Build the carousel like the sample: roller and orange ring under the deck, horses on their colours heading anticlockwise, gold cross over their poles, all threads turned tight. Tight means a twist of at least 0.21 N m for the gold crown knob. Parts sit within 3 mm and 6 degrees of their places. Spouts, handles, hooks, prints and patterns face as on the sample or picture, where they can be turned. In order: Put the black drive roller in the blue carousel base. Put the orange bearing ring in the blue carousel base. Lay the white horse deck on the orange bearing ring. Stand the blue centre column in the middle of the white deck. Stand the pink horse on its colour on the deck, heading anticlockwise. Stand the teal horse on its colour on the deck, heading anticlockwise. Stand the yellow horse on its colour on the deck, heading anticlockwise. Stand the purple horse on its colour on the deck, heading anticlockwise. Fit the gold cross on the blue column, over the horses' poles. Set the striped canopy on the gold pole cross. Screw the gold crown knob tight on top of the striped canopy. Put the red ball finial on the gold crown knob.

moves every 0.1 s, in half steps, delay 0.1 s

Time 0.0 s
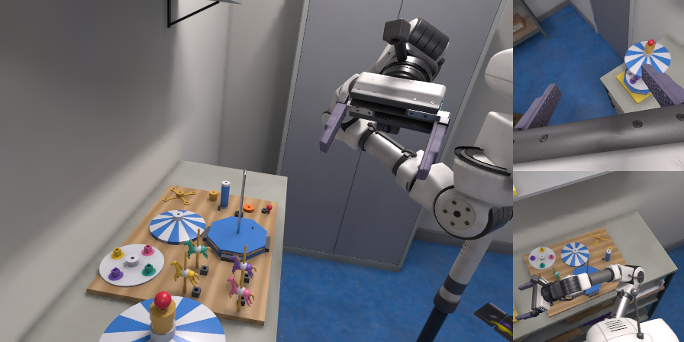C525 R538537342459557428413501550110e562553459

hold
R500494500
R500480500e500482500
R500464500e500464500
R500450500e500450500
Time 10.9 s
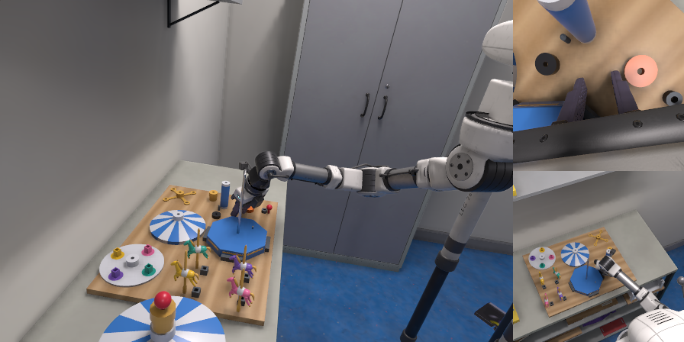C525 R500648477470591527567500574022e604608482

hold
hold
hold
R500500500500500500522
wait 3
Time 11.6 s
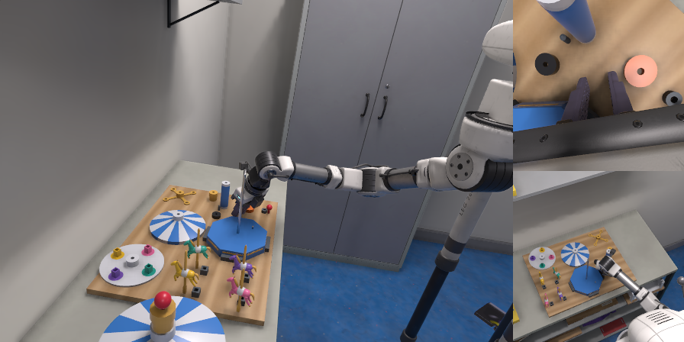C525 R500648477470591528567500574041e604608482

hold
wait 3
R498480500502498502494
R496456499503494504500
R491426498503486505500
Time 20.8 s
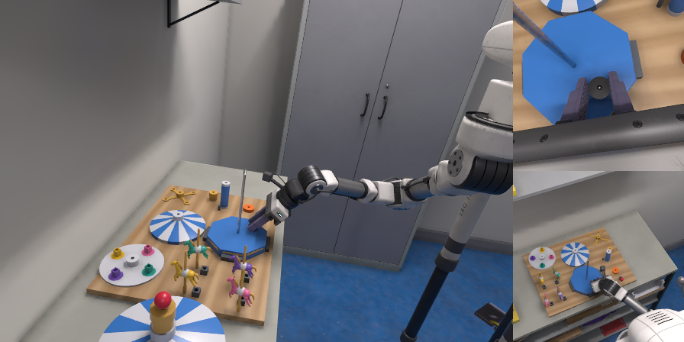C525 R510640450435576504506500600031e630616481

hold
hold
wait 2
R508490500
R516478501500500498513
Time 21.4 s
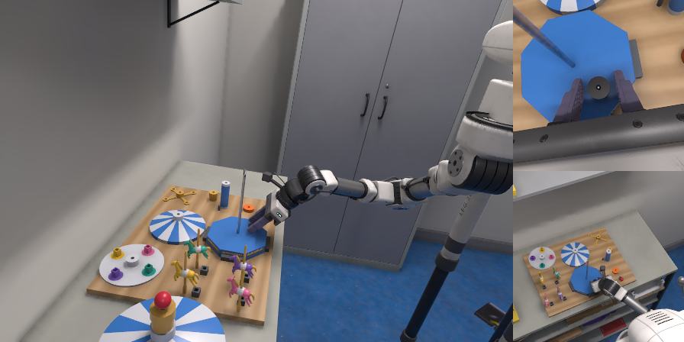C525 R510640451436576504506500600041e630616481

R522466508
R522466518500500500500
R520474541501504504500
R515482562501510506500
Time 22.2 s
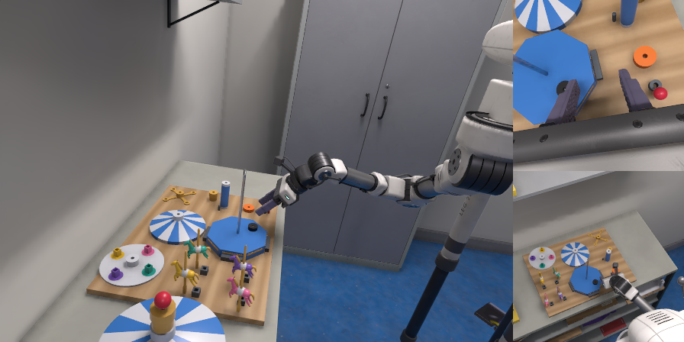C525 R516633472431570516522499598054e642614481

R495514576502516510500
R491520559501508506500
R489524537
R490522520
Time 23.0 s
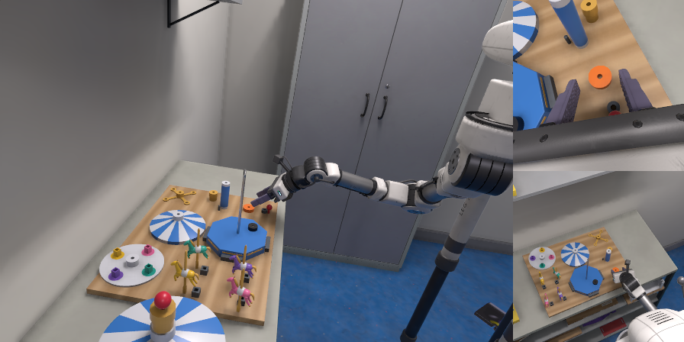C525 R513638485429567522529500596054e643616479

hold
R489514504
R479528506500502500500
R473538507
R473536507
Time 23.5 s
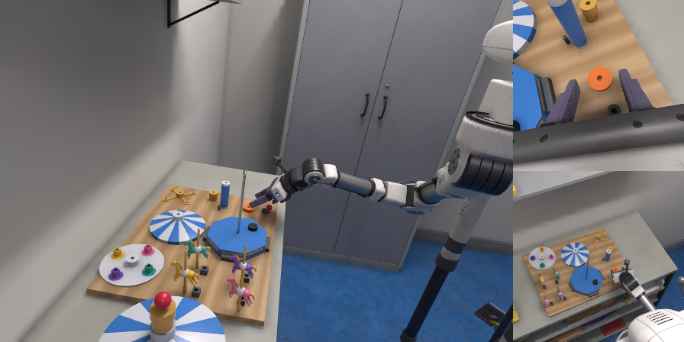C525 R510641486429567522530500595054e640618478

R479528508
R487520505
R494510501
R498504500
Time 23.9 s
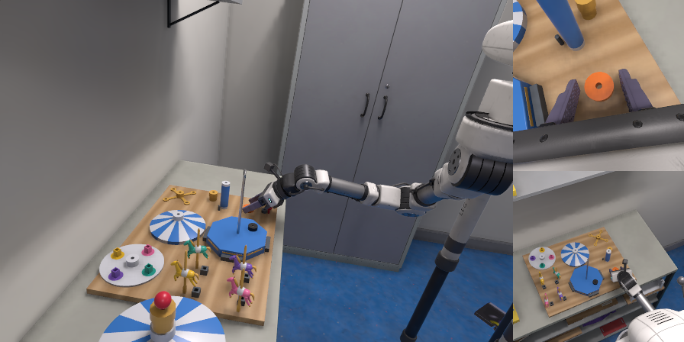C525 R507647488429567523530500595054e638619477

hold
R500500500500500500480
hold
hold
hold
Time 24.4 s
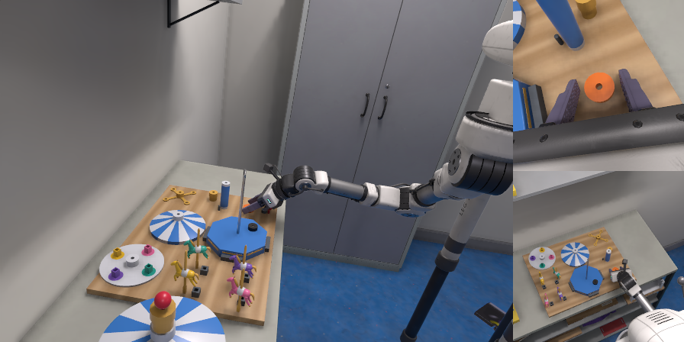C525 R507647488429567523530500595045e638619477

hold
hold
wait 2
R500488500
R500474498
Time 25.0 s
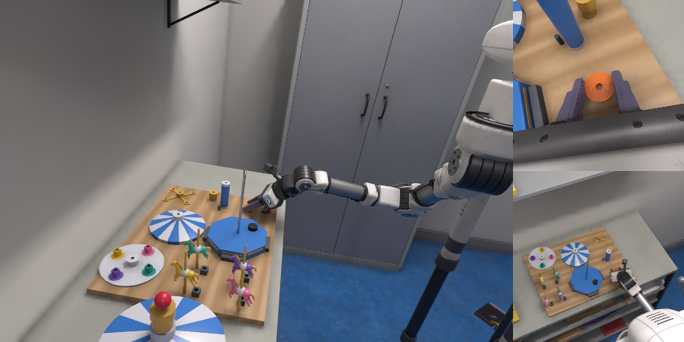C525 R507646488429567523530500595036e638619478

R500460492
R503454483500498500500
R506442468500496500500
R509430453500494500500
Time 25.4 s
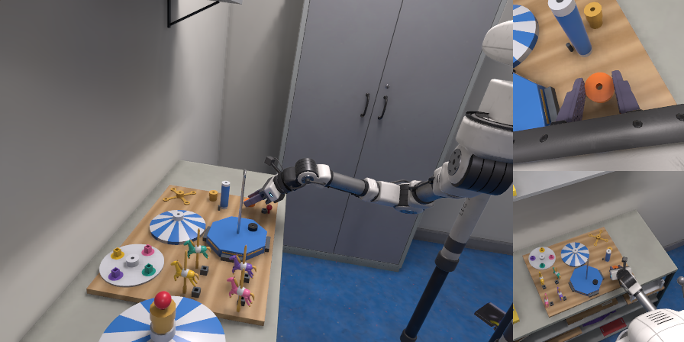C525 R507635483429567521528500596036e637616480

R509420441500490500500
R509418435500488500500
R511414433500484500500e484462530
R511414433500482500500
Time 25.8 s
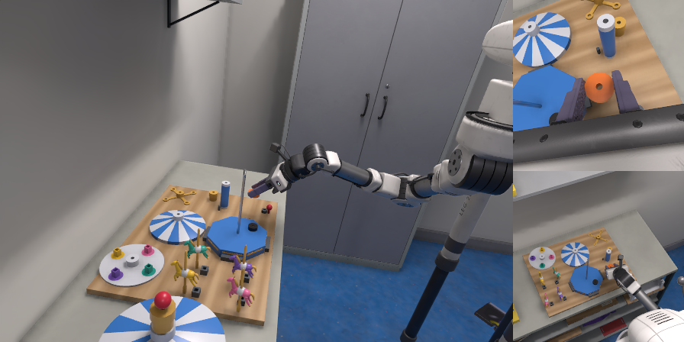C525 R510618470427567515519499598036e634611484

R509414433500480500500
R509416433500480500500
R511414433500480500500
R511416433500482500500
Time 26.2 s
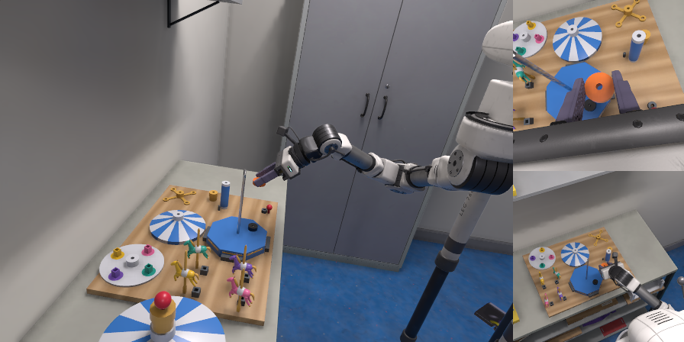C525 R512603458426567506507499600036e629602490

R508420437500486500500
R503428442500490500500
R494444450500492500500
R486462460
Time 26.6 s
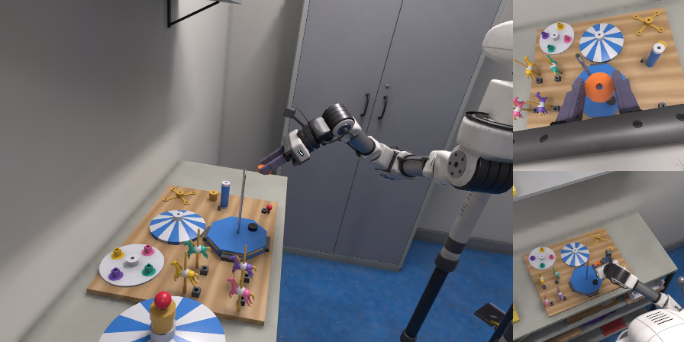C525 R512588445426567500499499600036e619593494

R479484478
R478498490
R485504497
hold
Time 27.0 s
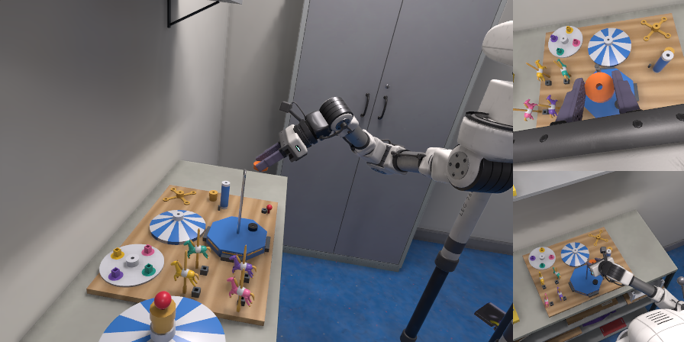C525 R509587443426567500499499600036e613591494

R500502500
hold
hold
R486500501
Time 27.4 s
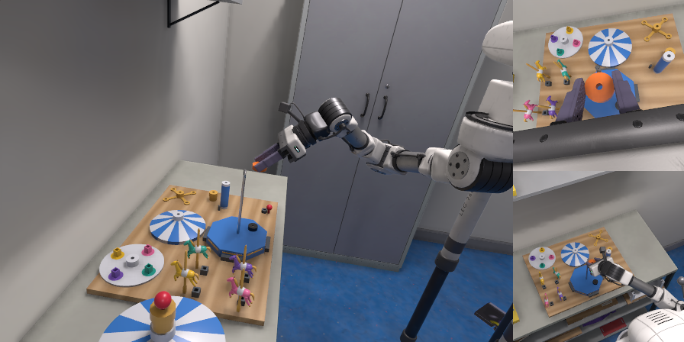C525 R509587443426567500499499600036e613591494

R469500500
R459502500
R459504500
R469506500
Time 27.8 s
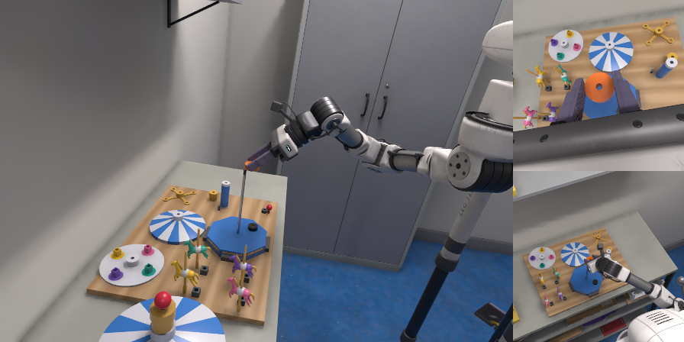C525 R501588443426567500499499600036e608590493

R484506499
R494504501498500500500
R498502500
hold
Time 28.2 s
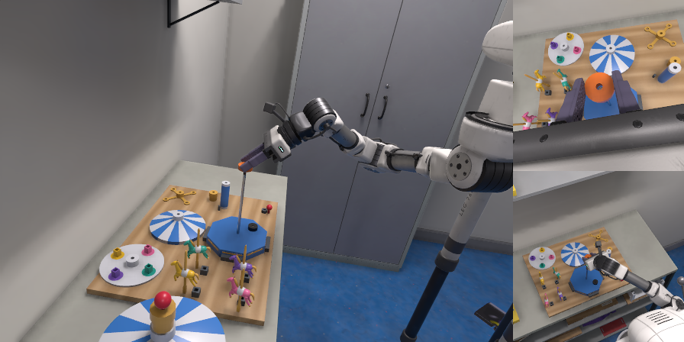C525 R500589443426567499499500600036e607590493

hold
hold
R502504500
R502508500
R500510498
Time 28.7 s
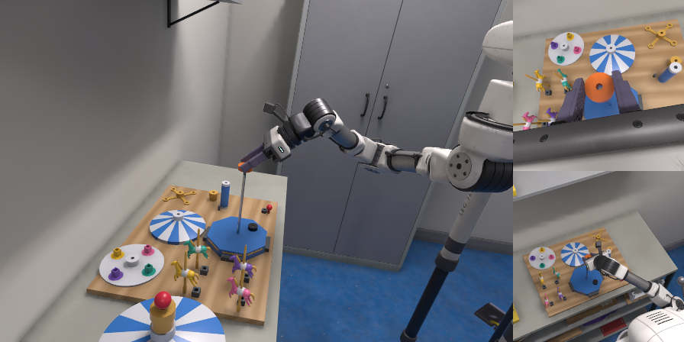C525 R500589443426567499499500600036e607591493

R500510500
R500510500
R500510500
R500512500
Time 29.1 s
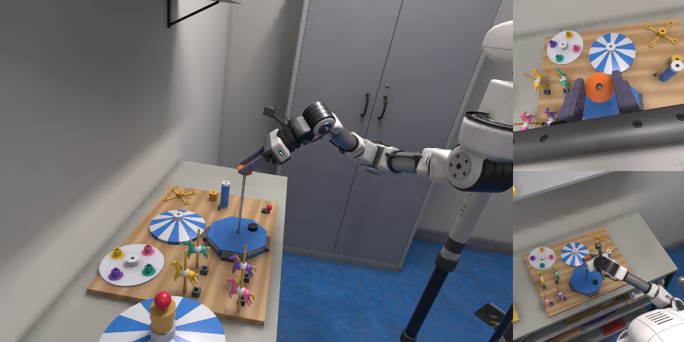C525 R500591443426567499499500600036e608592492

R500512500
R500510500
R500508500
hold
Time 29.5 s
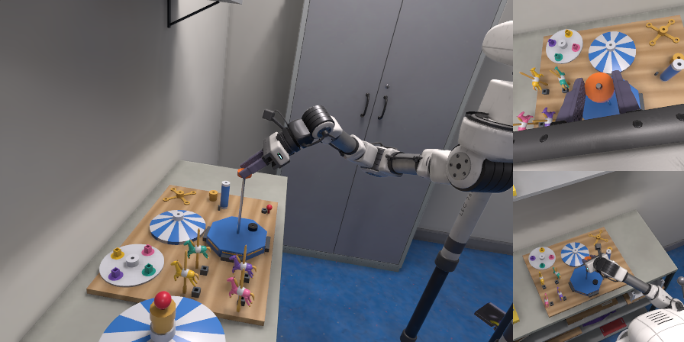C525 R500594443426567499499500600036e608594492

hold
hold
R500518500
R500538500
R500558500
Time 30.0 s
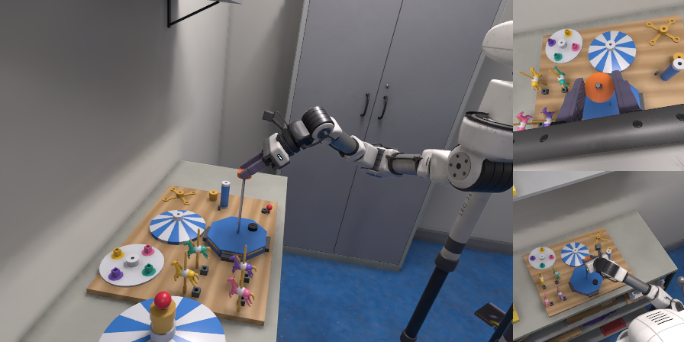C525 R500596443426567499499500600036e610596491

R500568500
R500574500
R500576500
R500576500
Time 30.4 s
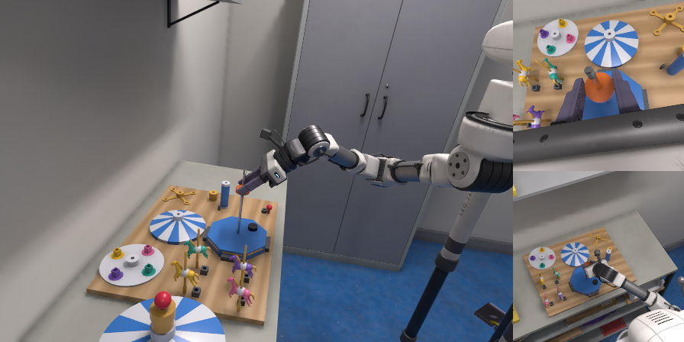C525 R500611443426567499499500600036e615604488

R500576500
R500576500e525530485
R500574500e525526485
R500572500
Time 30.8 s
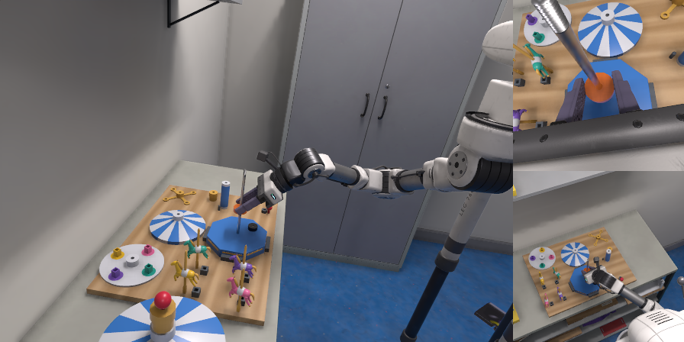C525 R499625443426567499499500600036e620611484

R500568500
R500556500
R500540502
R502526500
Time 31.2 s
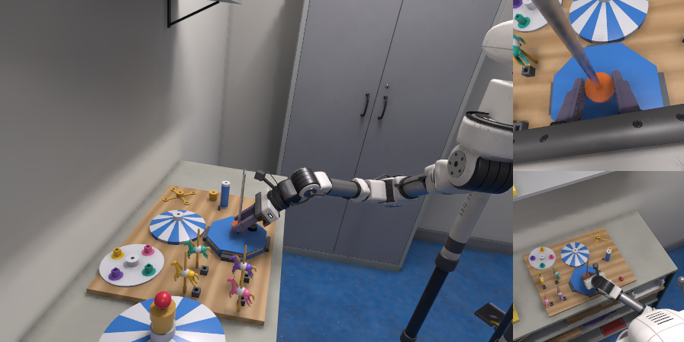C525 R499638443426567499499500600036e623616481

R502516500
R500508500
hold
hold
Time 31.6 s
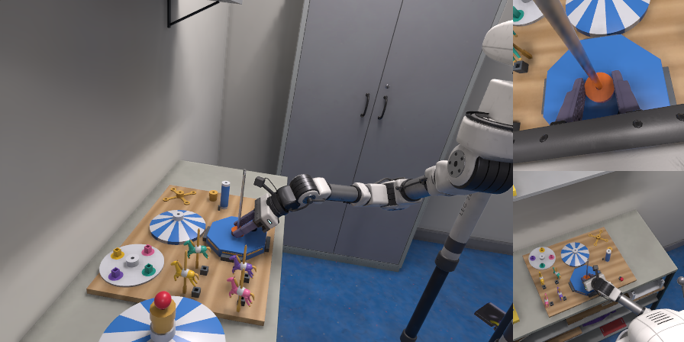C525 R499640443426567499499500600036e624617480

R500502500500500500515
hold
hold
hold
hold
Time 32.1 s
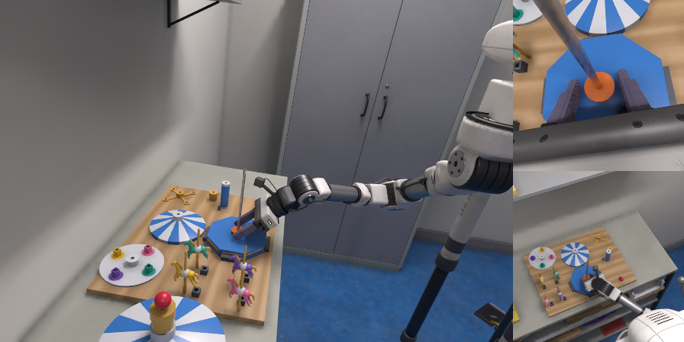C525 R499640443426567499499500600051e624617480

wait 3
R510488500
R520474500500500500495
R525458501
R518448500
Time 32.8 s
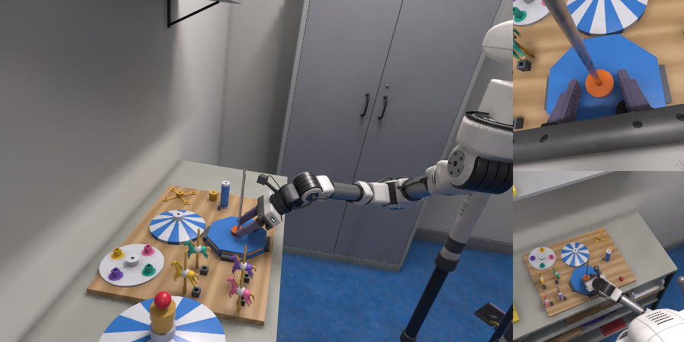C525 R503636443426567499499500600051e626615481

R504434501500502500500
R490420500500504500500
R478404500502506500500
R470396502502508500500
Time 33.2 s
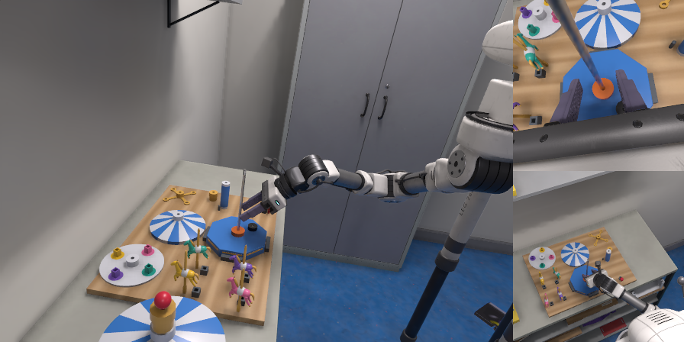C525 R501617443426567502502499600046e620610485

R468392502500510500500
R466394503500512500500
R466394503500514500500e422430516
R464394501500516500500e421424512
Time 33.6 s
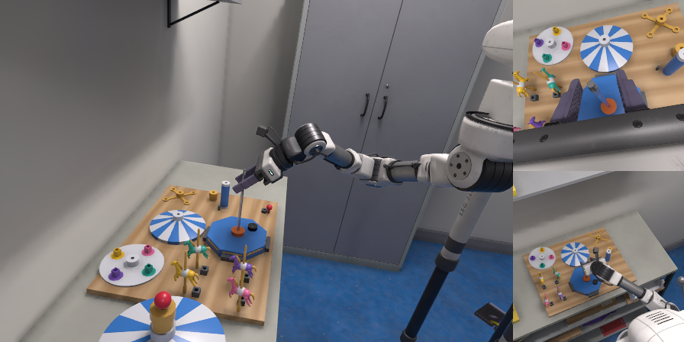C525 R494596444427568508510499599046e604597489

R458396496500518502500
R451402491500520502500
R437414482500524502500
R427428470500528500500
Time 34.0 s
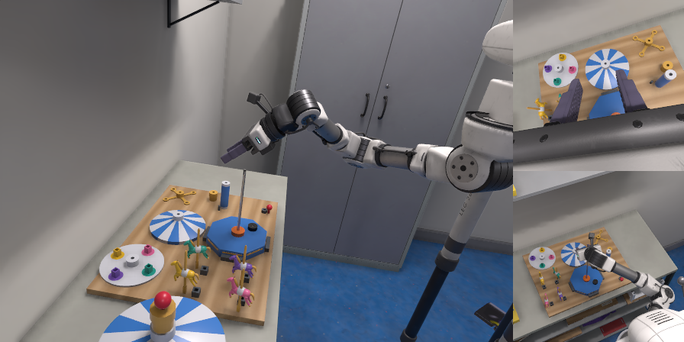C525 R485579443428567518523499597046e585582487

R416450458500530500500
R413468450500530502500e400416438
R409488445500530502500e409418431
R411500442502530502500
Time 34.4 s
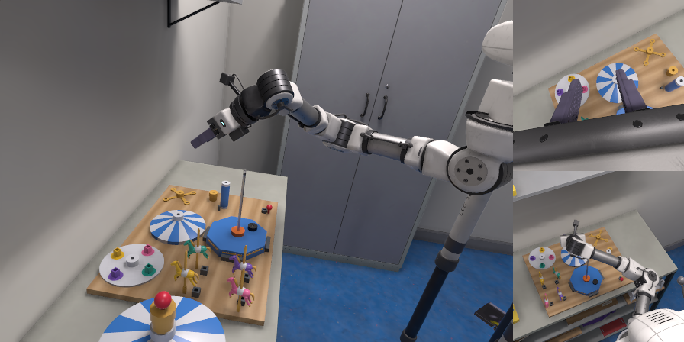C525 R466572432434567534545499589046e565566475

R414520440500528500500e419444410
R419538441500528500500e433442409
R430556447500528502500e438468406
R445574450500528502500e447504407
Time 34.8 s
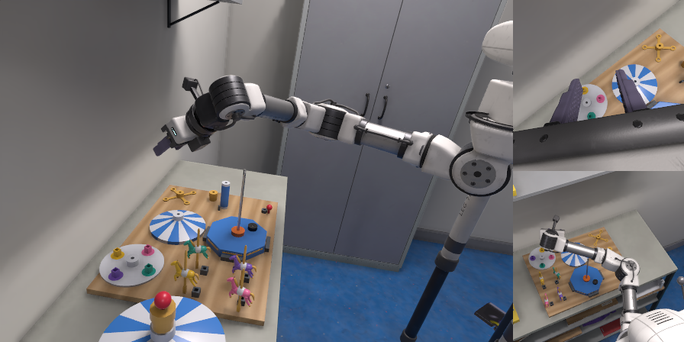C525 R450579420442567547562499578046e550556456

R462594455500524500500
R474606462500518500500e471522436
R484612469500514500500
R488610472500514502500
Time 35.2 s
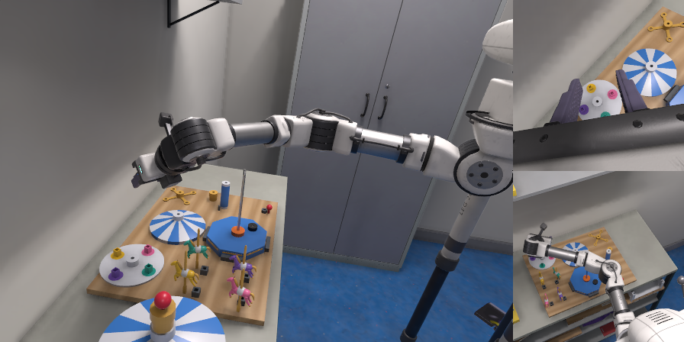C525 R445600412449567554572499569046e543561441

R490612469500512500500
R490610469500510500500
R488608472500508500500e491540443
R489604474500508500500e492530438
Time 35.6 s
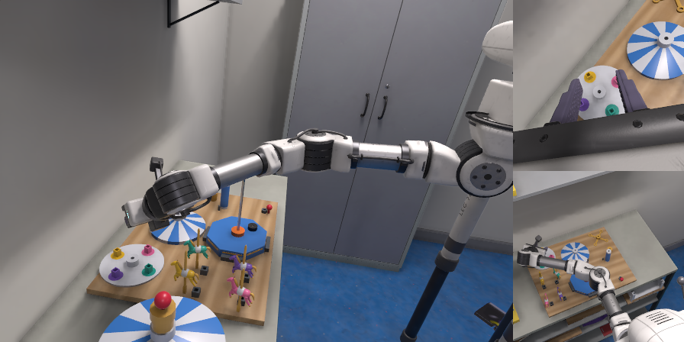C525 R443619407453567557577499564046e541570430

R486592482
R488576492500502500500
R490554502
R493536505
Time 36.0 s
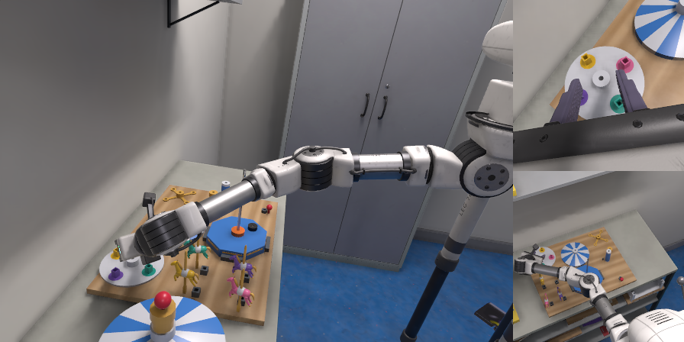C525 R441635405454567559578499562046e540576421

R495516505
R498506500
hold
hold
R494514509
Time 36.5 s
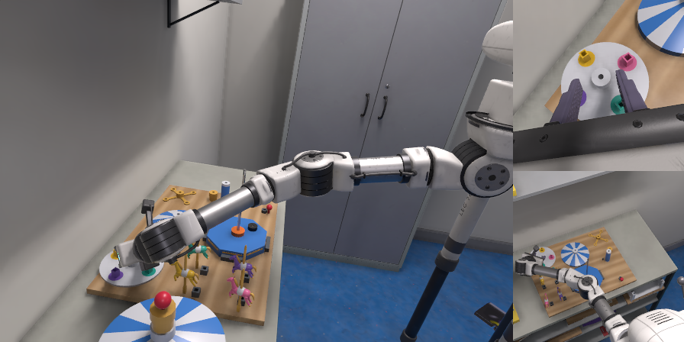C525 R440638405454567559578499562046e540578420

R489528518500502500500
R486538521
R485536519
R489530515
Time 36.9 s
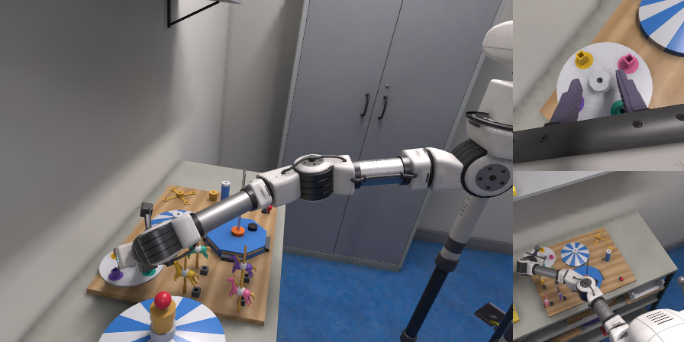C525 R438643409455567559579499562046e541581416

R492520512
R495508507
hold
hold
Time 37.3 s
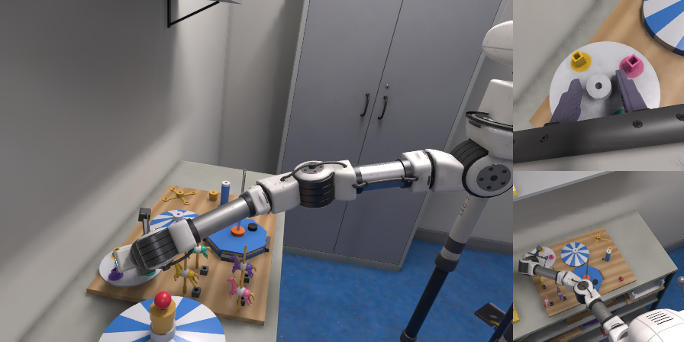C525 R437647411455567559579499562046e541582415

R500500500500500500479
hold
hold
hold
hold
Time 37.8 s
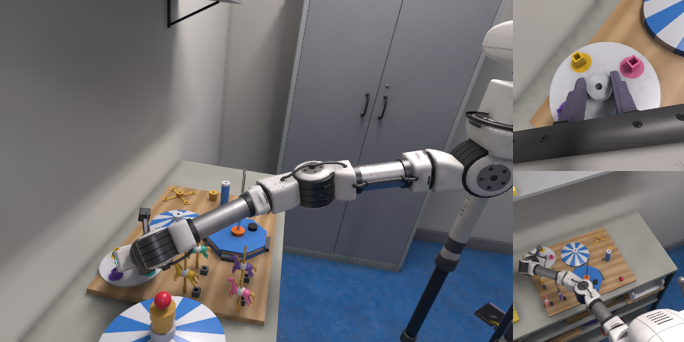C525 R437647411455567559579499562029e541582415

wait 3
R500486500
R502470502
R505456507
R513448514500498500500
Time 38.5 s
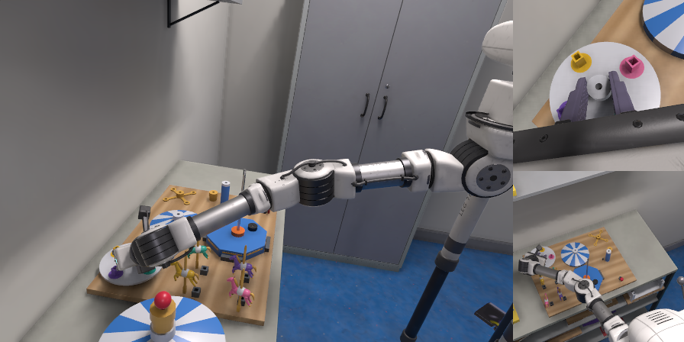C525 R437642411455567559579499562029e540580418

R525434525500496500500
R538420537500496500500
R546410546500494500500
R546406546500492500500
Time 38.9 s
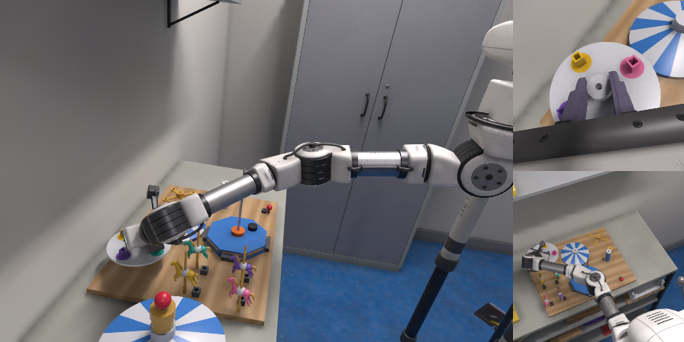C525 R444627417452567557576499565029e543572437

R546406548500490500500
R546406546500488498500
R546406546500486498500
R548406545500486500500
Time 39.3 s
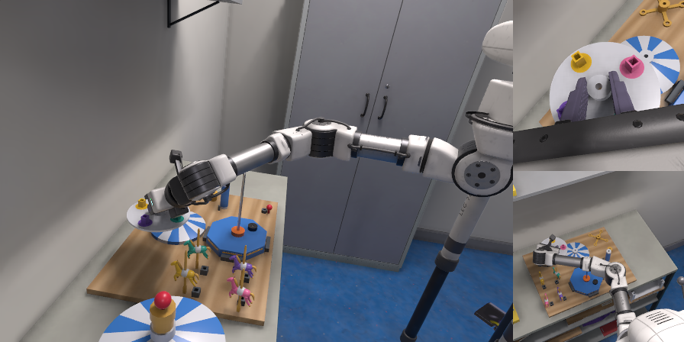C525 R452610425449567553571499570029e550562456

R552408545500484500500
R556412544500482500500
R566420542500480500500
R578432542500482500500
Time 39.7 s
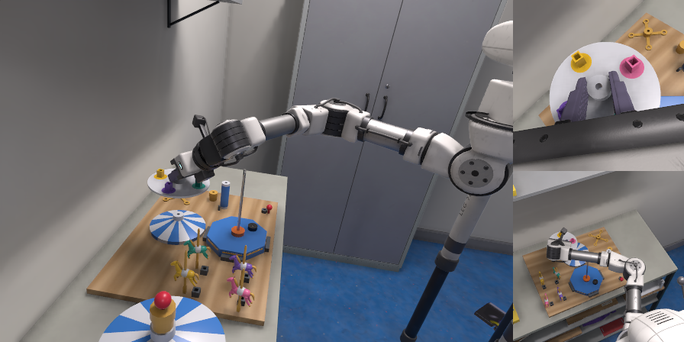C525 R465590435441567546561499579029e562553473

R591448537500486498500
R600464531500488498500
R605482524500490500500
R602496520500492500500
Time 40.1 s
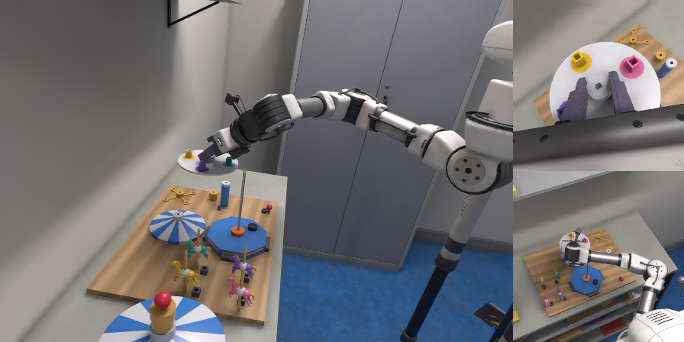C525 R482583441438567541554499584029e579549486

R589506515
R570514513500498498500
R544520507
R523522504
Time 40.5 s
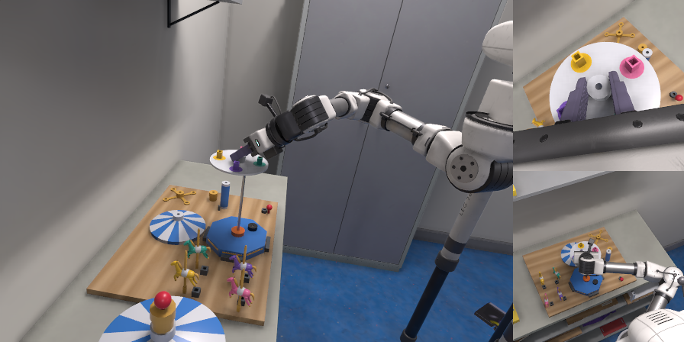C525 R498584444437567539552499586029e591551493

R508516500
hold
hold
hold
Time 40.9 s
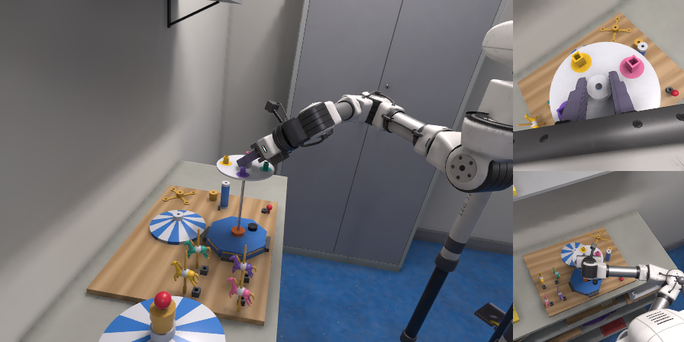C525 R500587444437567539552499586029e592552493

R500502500
R500506502500498502500
R500510502
R500512502
R500512500
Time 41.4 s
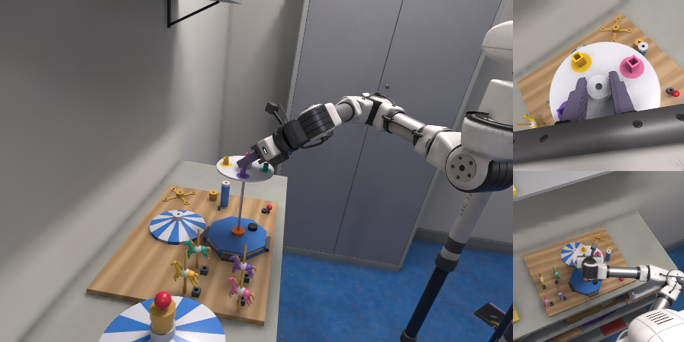C525 R500588445436567538551499586029e592553494

R500512500
R500512500
R500512500
R500510500
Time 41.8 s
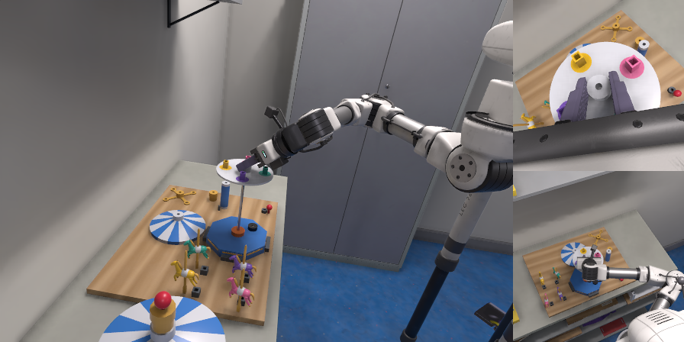C525 R500591445436567538551499586029e592554494

R500510500
R502508500
R502506500
hold
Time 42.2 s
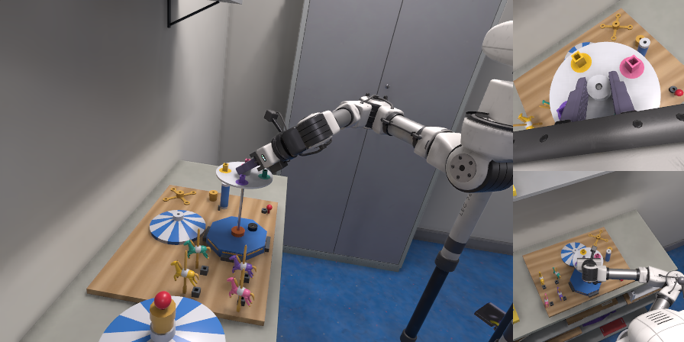C525 R500592445436566538551499586029e593555494

hold
hold
R500520500
R500542500
R500564500
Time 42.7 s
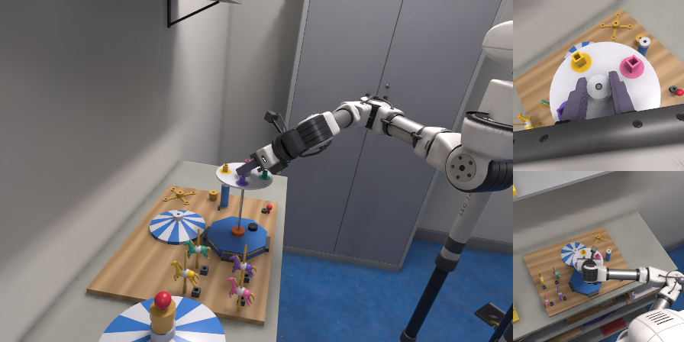C525 R500597445436567538551499586029e592558494

R500574500
R500582500
R500582500
R500582500e499538496
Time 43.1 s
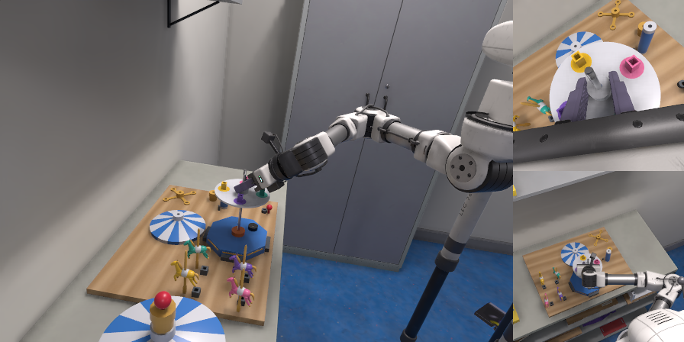C525 R500610445436567538551499586029e592566493

R500582500e499536496
R500580500e499538494
R500576498e499538494
R500562500
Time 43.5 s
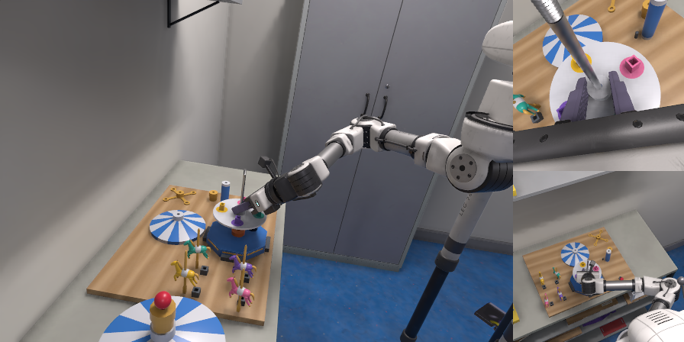C525 R500627444436567538551500586029e592574492

R502548500
R502532500
R500522500
R500510500
